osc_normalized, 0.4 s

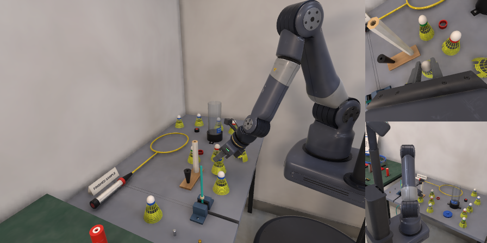R 381 280 77, 65 6 -76, 9 -100 -1, 25. Base. Camera -30 882 526, 66 -66 -36, -72 -69 -6

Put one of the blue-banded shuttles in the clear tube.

[0.141, -0.178, 0.482, 0.001, -0.001, -0.194, 0.65, 0.000, 0.000, 0.000]
